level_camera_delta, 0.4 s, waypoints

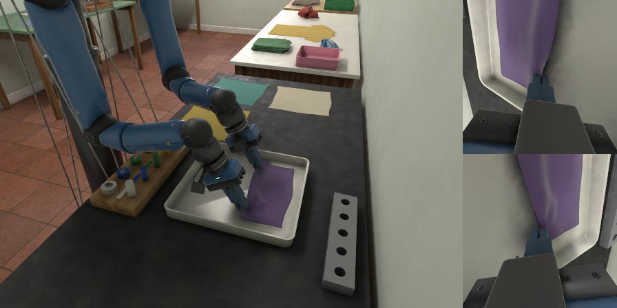R 29 564 574, 48 86 -15, 82 -50 -27, 2. L 84 566 746, 48 87 -15, -82 50 27, 2. Base. Camera 594, 0 58 82, 100 0 0

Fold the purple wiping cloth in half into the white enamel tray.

R490508502500500500498 L490504504500500500498 B500500500
